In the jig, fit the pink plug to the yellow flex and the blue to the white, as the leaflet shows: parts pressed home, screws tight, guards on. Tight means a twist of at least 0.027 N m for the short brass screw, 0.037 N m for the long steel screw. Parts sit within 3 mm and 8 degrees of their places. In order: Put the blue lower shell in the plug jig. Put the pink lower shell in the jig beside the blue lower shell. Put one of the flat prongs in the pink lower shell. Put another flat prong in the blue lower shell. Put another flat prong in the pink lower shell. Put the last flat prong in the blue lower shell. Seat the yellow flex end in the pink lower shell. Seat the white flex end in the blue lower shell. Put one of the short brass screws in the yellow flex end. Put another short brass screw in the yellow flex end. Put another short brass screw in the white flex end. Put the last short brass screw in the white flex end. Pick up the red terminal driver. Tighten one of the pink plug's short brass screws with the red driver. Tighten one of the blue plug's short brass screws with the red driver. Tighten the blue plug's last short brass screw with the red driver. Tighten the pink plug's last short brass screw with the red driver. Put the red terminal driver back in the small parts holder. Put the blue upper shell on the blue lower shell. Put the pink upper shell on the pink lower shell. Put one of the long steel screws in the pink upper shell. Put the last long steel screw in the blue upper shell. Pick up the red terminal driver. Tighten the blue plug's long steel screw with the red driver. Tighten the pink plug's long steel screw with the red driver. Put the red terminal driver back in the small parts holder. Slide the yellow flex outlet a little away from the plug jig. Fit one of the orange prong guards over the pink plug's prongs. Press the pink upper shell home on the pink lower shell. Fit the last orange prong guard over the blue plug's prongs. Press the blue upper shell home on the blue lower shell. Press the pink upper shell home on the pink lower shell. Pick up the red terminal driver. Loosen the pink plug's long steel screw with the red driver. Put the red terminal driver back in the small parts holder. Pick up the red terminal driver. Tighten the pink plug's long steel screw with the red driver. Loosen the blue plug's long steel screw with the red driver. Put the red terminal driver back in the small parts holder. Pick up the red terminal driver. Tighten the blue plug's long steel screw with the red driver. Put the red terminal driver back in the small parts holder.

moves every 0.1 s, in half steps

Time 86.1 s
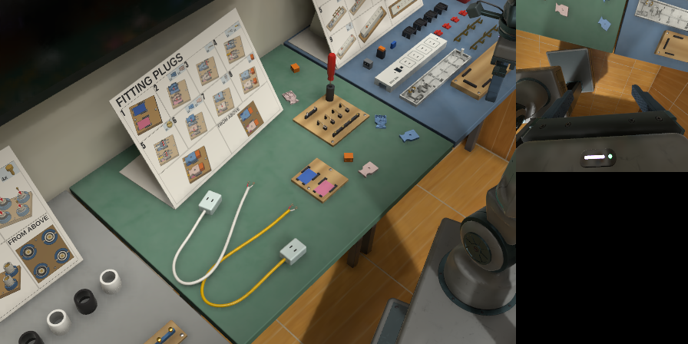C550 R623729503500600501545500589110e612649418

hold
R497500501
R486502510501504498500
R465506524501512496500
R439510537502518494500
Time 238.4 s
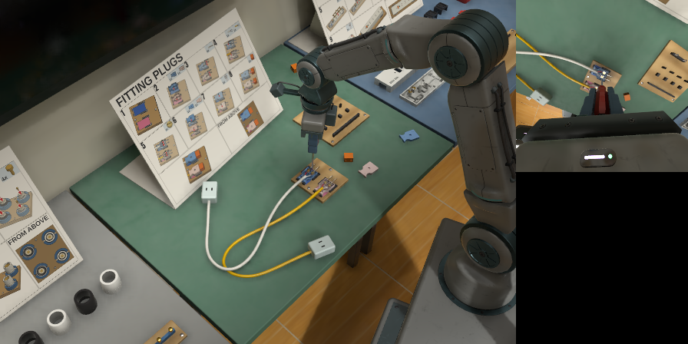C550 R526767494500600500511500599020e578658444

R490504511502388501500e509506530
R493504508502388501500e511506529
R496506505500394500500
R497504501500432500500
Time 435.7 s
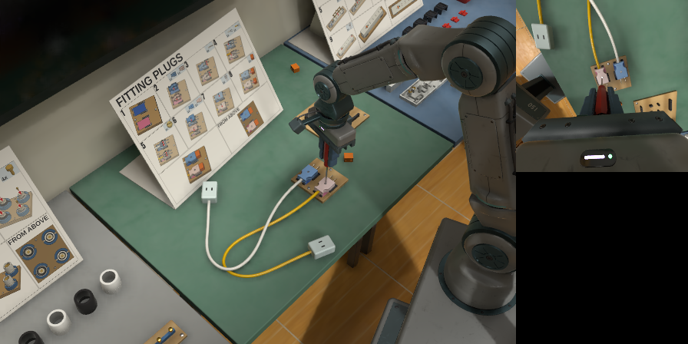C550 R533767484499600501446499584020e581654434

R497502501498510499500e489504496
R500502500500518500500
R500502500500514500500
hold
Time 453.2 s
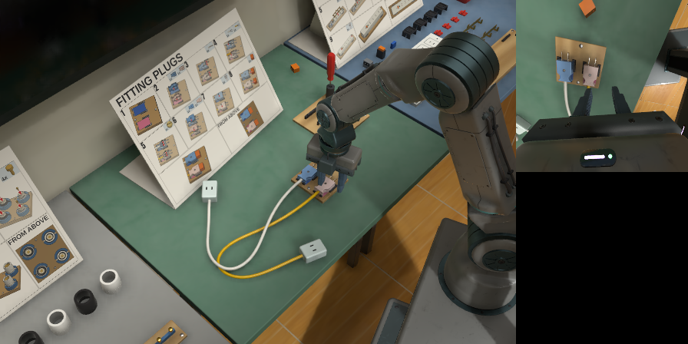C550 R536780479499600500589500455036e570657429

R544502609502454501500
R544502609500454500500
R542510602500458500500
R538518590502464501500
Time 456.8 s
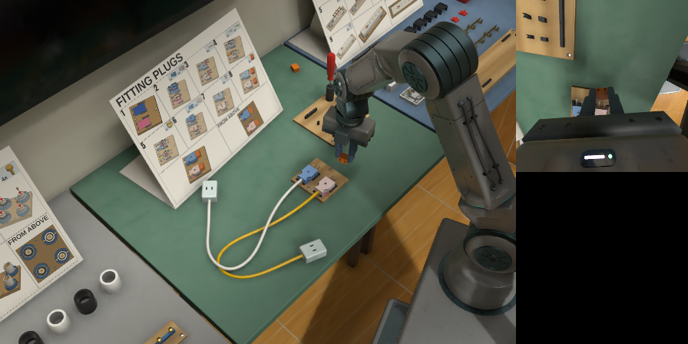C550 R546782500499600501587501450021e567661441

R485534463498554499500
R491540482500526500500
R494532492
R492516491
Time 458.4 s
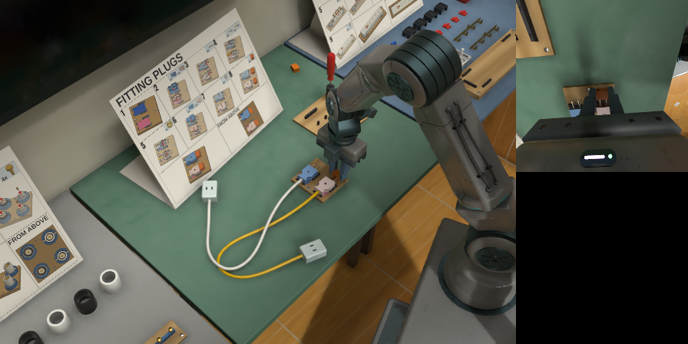C550 R542790493499600501571501430021e561664439

R497500495
hold
R498500499
hold
hold
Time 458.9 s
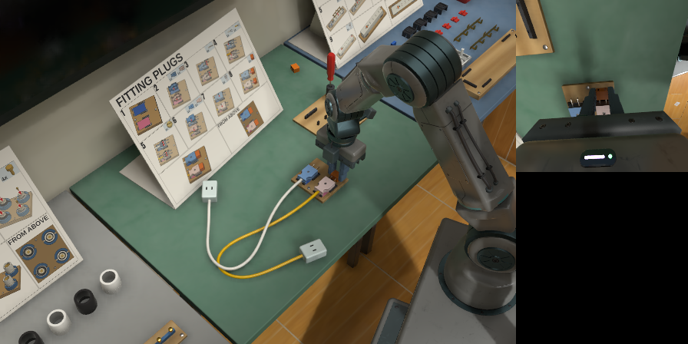C550 R541790492499600501571501430021e561664439

R495500496
R492500491
R489500488
R491500489
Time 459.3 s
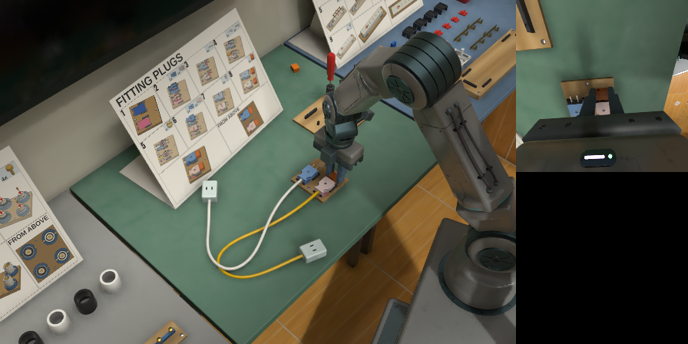C550 R539790490499600501571501430021e560664438

R494500494
hold
hold
hold
R500500500500500500520
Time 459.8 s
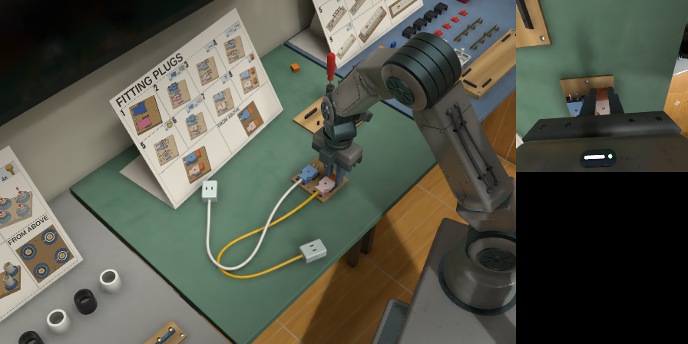C550 R539790490499600501571501430021e560664437

hold
hold
hold
R496498494
R486496485
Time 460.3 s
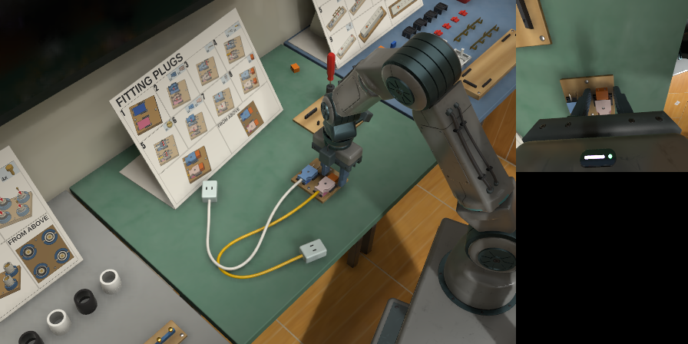C550 R539790490499600501571501430041e560664437

R478494476
R475494475
R481494481
hold
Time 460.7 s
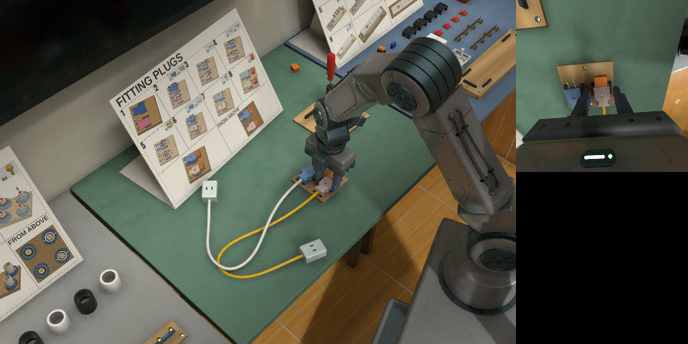C550 R534789485499600501571501430041e560663433

hold
R500500500
R498500499500500500495
hold
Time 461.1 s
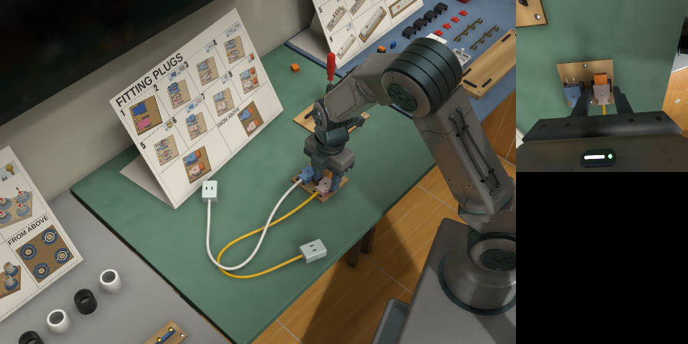C550 R534789485499600501571501430037e560663433

R500500500500500500495
hold
R502500501500500500495
hold
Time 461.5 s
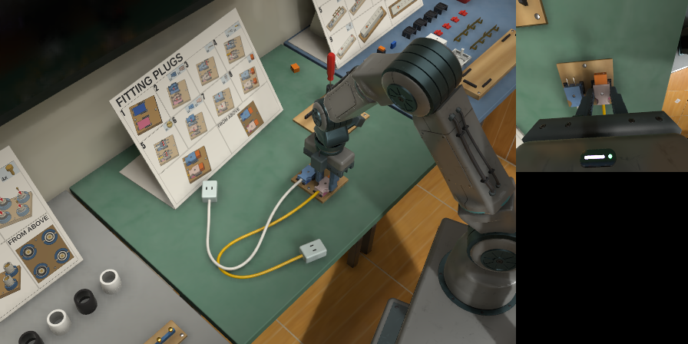C550 R534789485499600501571501430030e560663433

hold
hold
R500500500500500500495
hold
hold
R500498500
hold
R500496500
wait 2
R500498500500500500514
R500498500500500500508
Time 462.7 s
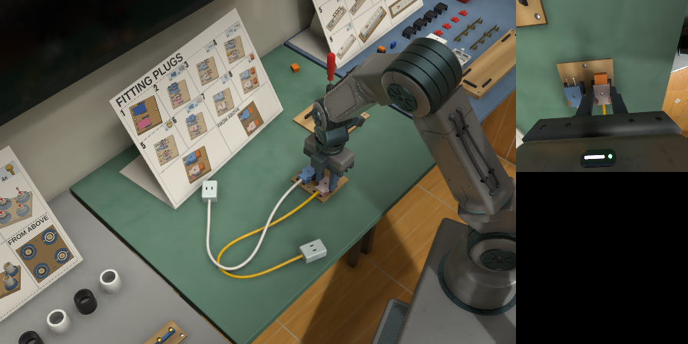C550 R534789485499600500571501430035e560663433

hold
hold
R500494500
R500484500
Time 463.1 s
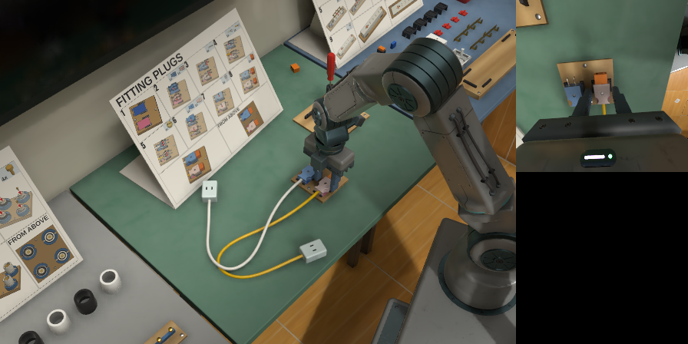C550 R534788485499600500571501430038e560663433

R497470508
R491458522
R479456546
R467464569
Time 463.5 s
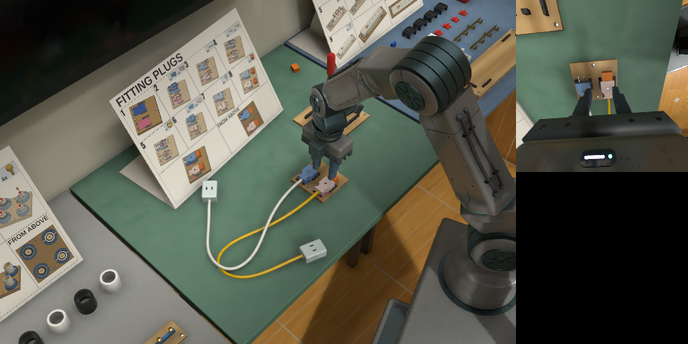C550 R532780489499600501571501430038e562662432

R467478573
R475492557
R485500533
hold
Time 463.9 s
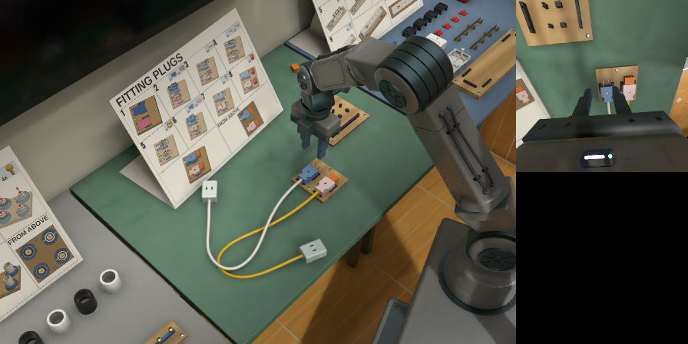C550 R526778501500600500571500430038e557666438

R499500504
hold
hold
B504500495
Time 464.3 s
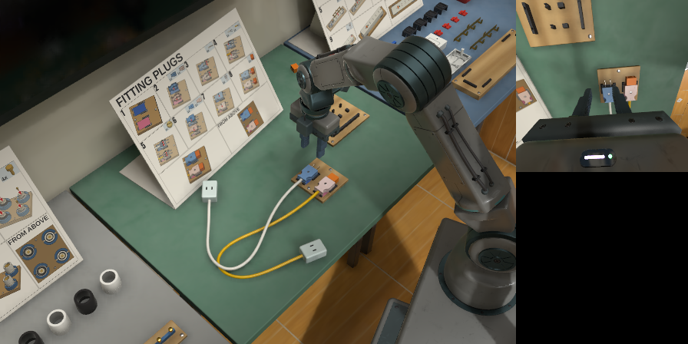C550 R526778501499600500571501430038e557666438

B514500482
B529499463
R499502504 B543498446
R501502504 B551497437
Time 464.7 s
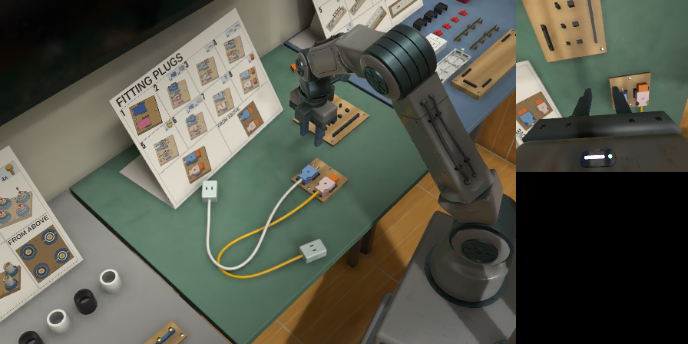C550 R526777514499600501565501424038e551666448

B551497437
B545498444
B534499459
B519499478
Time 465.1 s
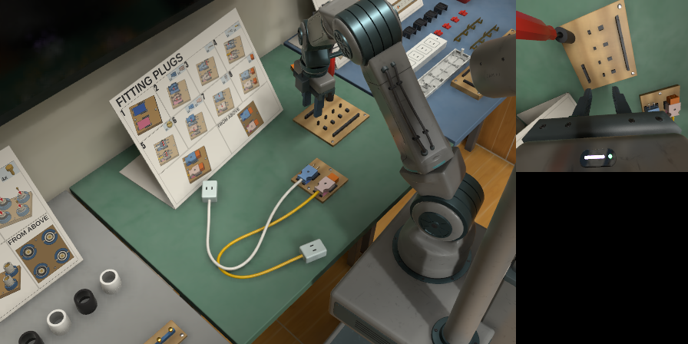C550 R528778538500600500552501414038e542666469

hold
R499498496
hold
hold
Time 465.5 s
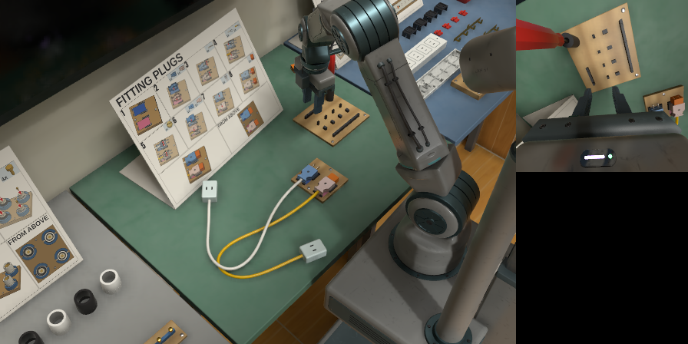C550 R528777539500600501551501414038e542666470

hold
R500498500
R500486506
R499472516
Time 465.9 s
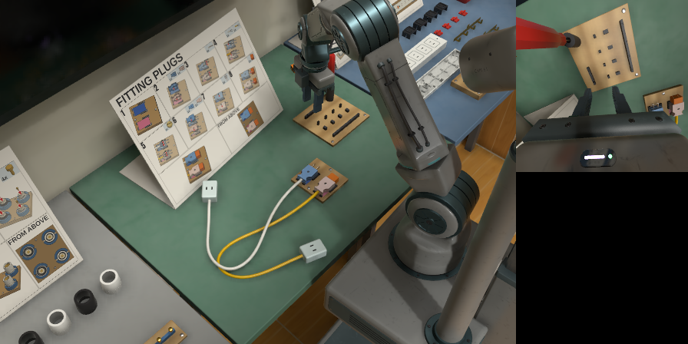C550 R528776540500600501551501414038e542666470

R496464543500502500500
R492468569
R489480589500502500500
R490492600500502500500
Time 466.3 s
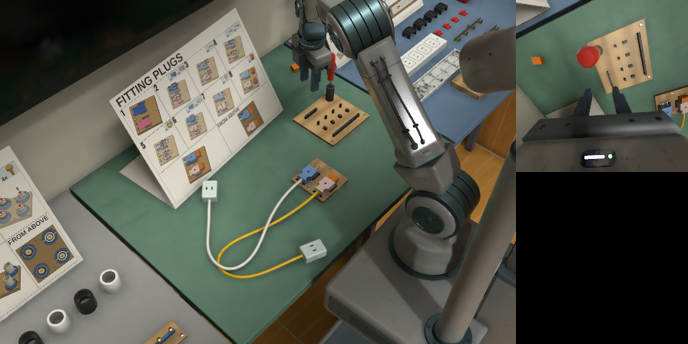C550 R527770555500600501550501413038e541669476

R489498604500504500500
R489502604
R489502604502504501500
R489504604
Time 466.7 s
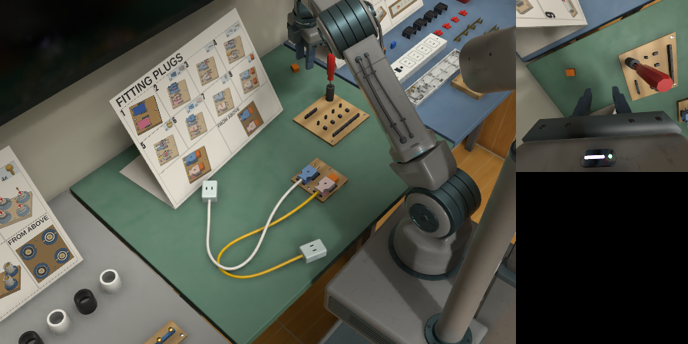C550 R525770573500600500548500412038e538682491

R490518600
R491534592500502500500
R491556571
R494566549502502501500
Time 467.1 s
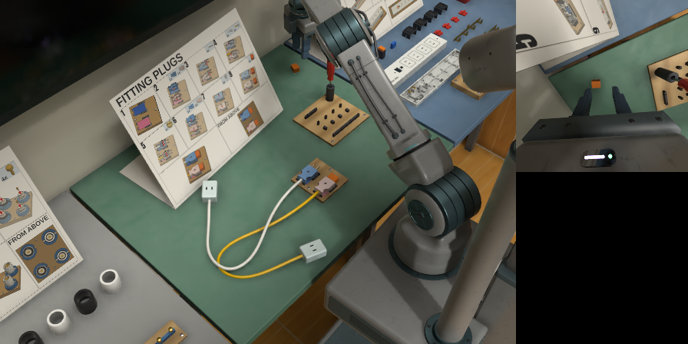C550 R523778593501600500546500411038e539700507

R496560524
R499542510
R497520501
hold
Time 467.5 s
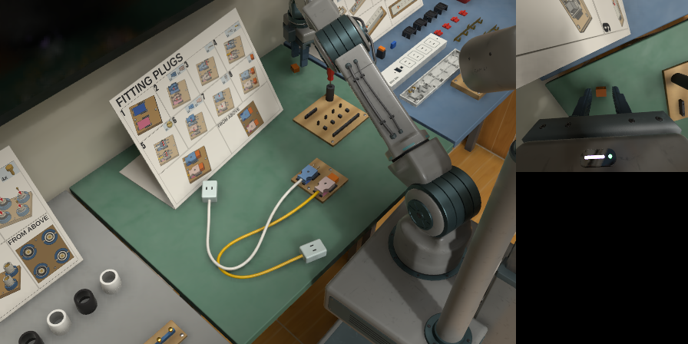C550 R523786595500600501546500411038e539707510

R500500500
hold
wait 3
R494514498500502500500
R488528498500504500500
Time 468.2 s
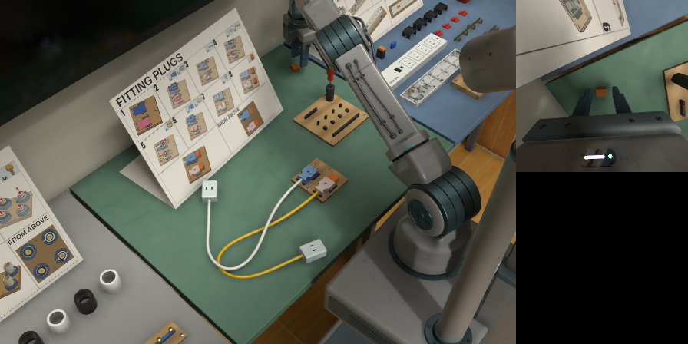C550 R523786595500600501546501411038e539707510

R488532498500504500500
R494522500
R500512500
R500508500
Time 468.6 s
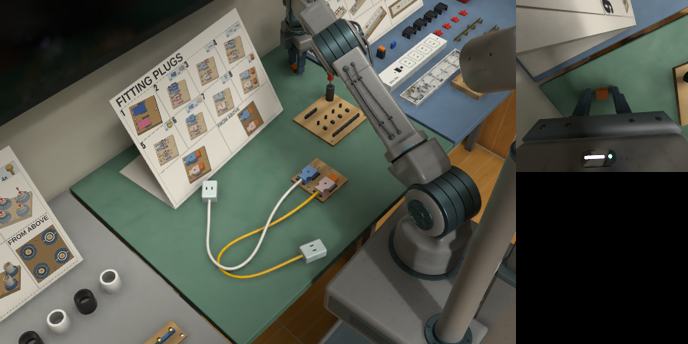C550 R521792595500600501544501410038e537710511

hold
hold
R500500500500500500462
hold
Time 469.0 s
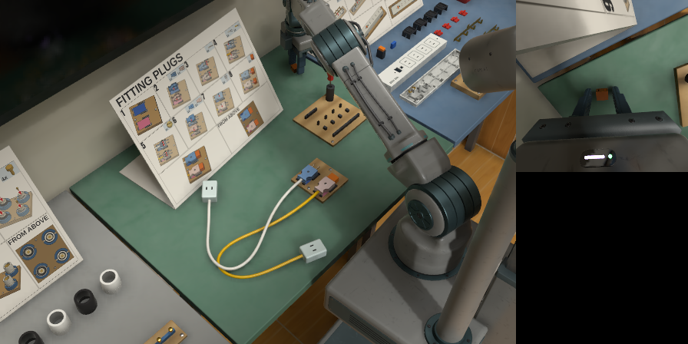C550 R521792595500600501544501410036e537710511

hold
hold
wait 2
R500494500
R500484500
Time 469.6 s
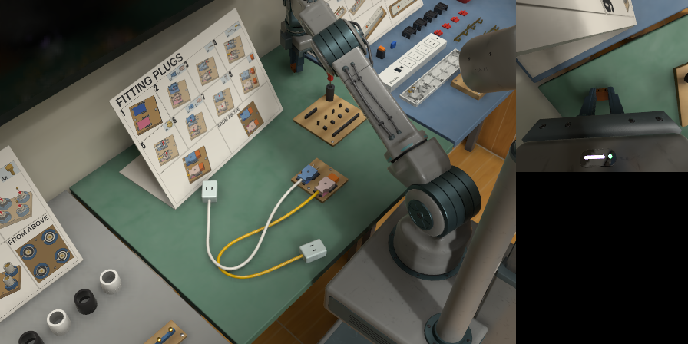C550 R521792595500600501544501410021e537710511

R501462498
R503444492
R503422478500498500500
R507414458498496499500
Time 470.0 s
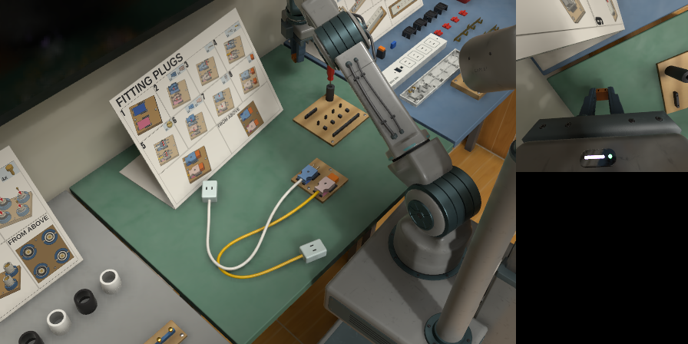C550 R521781593500600501545501410021e538703508

R512426432500492500500
R514450408500488500500
R514476393498486499500
R517490390498486499500
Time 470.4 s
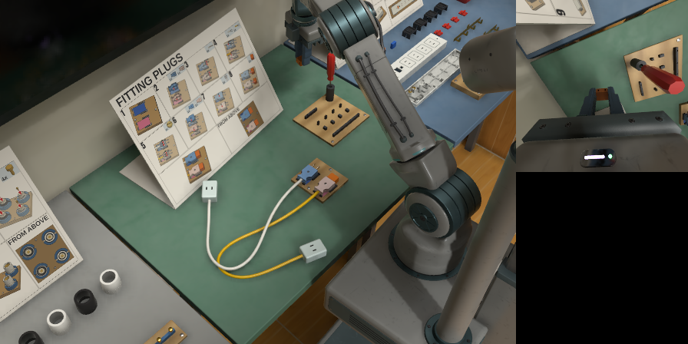C550 R524770573500600501552501415021e538684493

R518500388498488499500
R519498386498488499500e512434418
R516500387499486497500
R517500390499486497500
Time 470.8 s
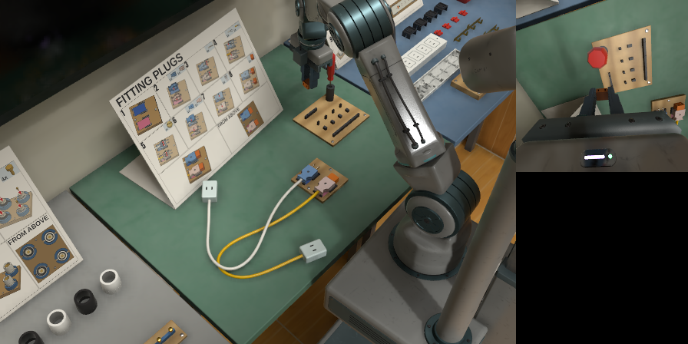C550 R527770550500600501560501420021e541669476

R518500388500488500500
R518498388500488500500
R518500388498486499500
R517502390498486499500
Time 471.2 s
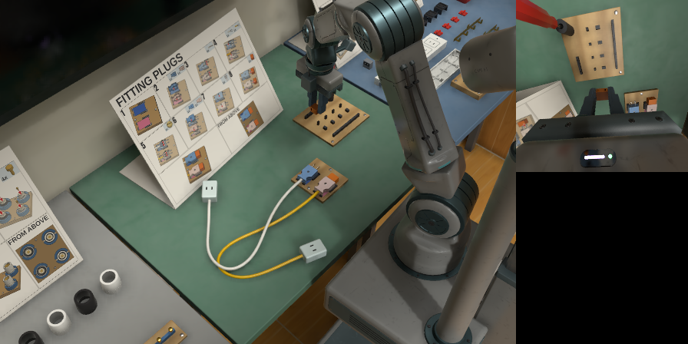C550 R531770527500600501567501426021e550659461

R517510392498488499500
R516522396500488500500
R511546415500490500500
R510564438498492499500
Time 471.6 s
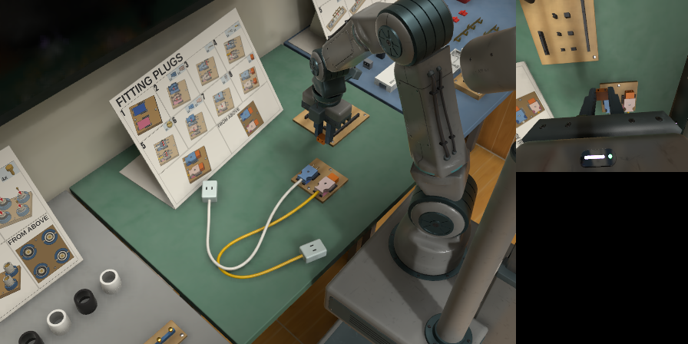C550 R533775509499600501572501431021e558654452

R505562466
R502546486
R501524498
hold
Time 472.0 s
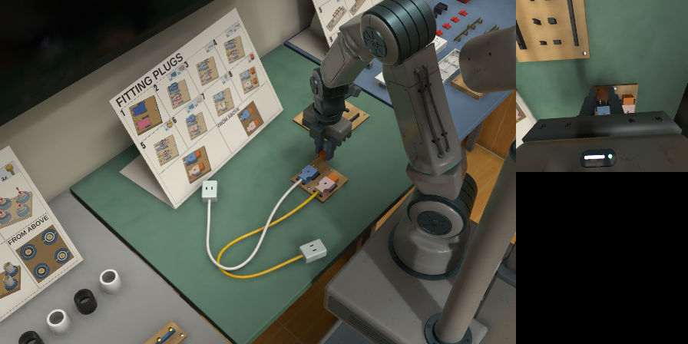C550 R534785505500600500573500432021e553656455

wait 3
R500500500
hold
hold
R498508499
R497518497
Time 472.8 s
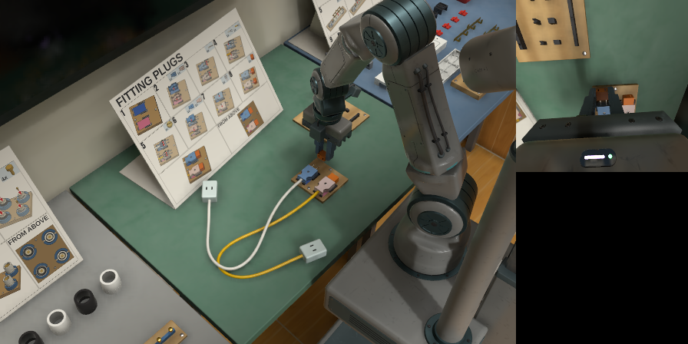C550 R534786505500600500573501432021e552656456

R497522497
R497520495502500501500
R496512494
R494506494
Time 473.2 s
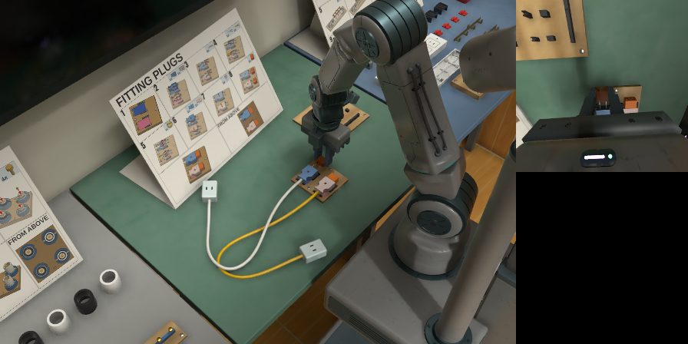C550 R533790504500600501573501432021e550658457

R495502496
hold
hold
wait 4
R498500499
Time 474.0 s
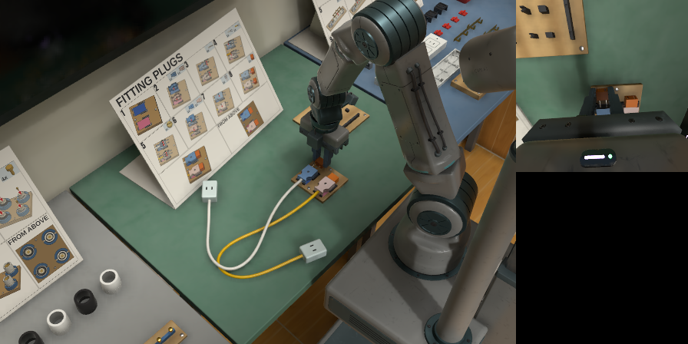C550 R532790503500600501573501432021e549658457

R497500497
R497500495
R497500495
R497500497
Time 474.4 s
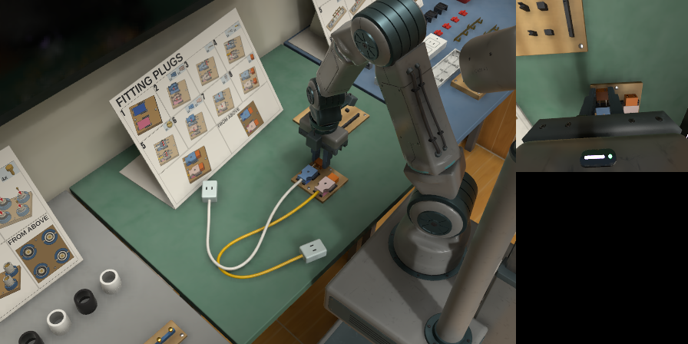C550 R532790502500600501573501432021e549658457

R495500496
hold
hold
hold
R497500495
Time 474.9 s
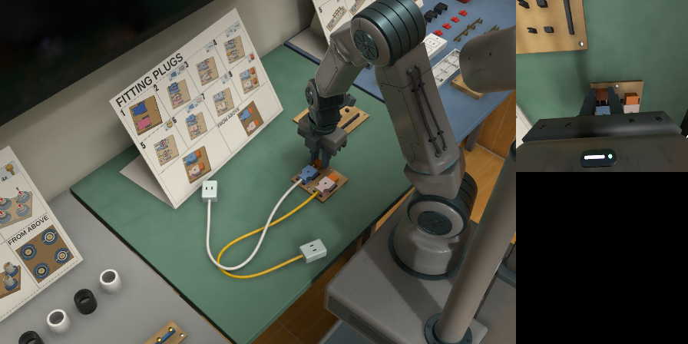C550 R531790502500600501573501432021e549658456

R492500491
R489500488
R490500491
R494500494
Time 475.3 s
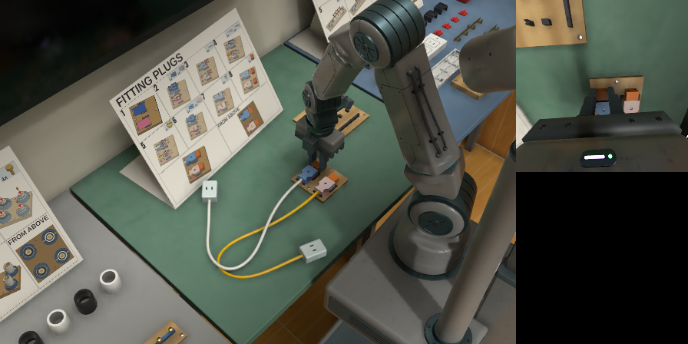C550 R529790500500600501573501432021e548658455

hold
hold
hold
R500500500500500500520
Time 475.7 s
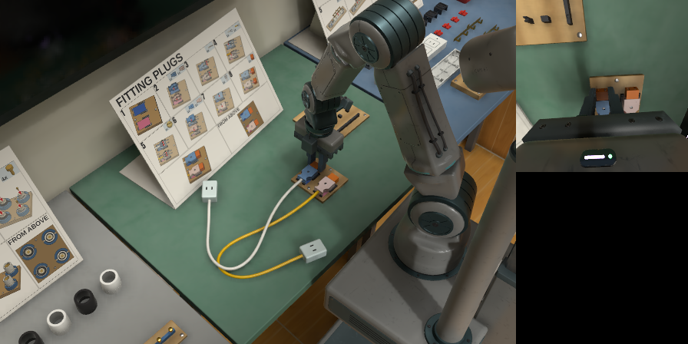C550 R529790500500600501573501432024e548658455

hold
hold
hold
R496498494
R487496483500504500500
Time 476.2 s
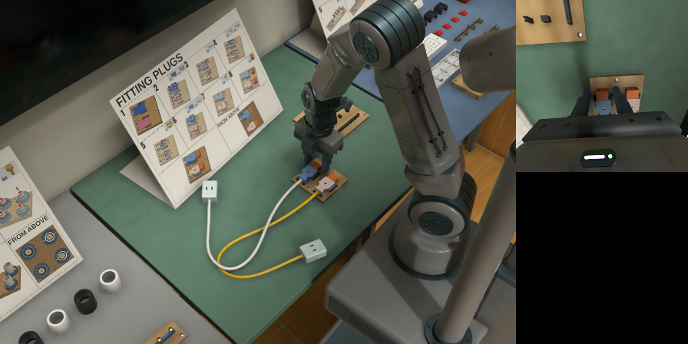C550 R529790499500600501573501432041e548658455

R479494474
R475494473500504500500
R482496479498504499500
R490498491
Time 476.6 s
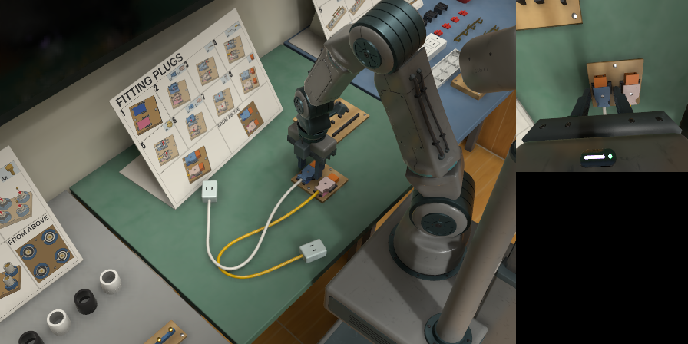C550 R525789495500600501571501430041e548657451

hold
hold
R500500500500500500495
hold
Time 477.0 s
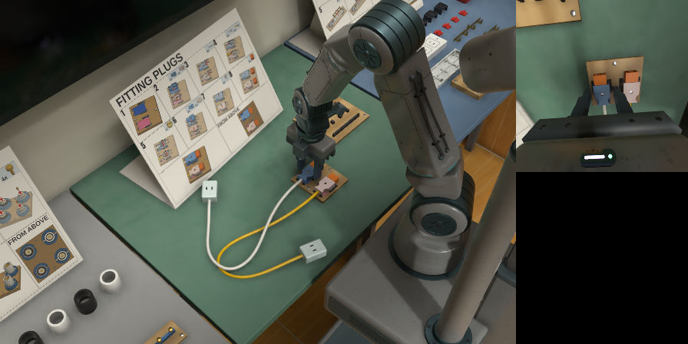C550 R524789494500600500571500429038e548657451

R500500500500500500495
hold
R500500500500500500495
hold
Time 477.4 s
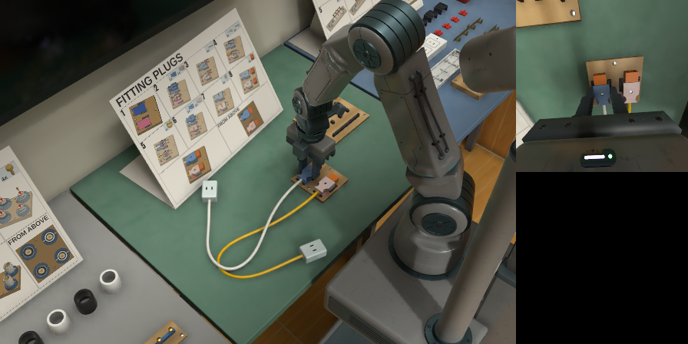C550 R524789494500600500571500429030e548657451

R500500500502500501495
hold
hold
hold
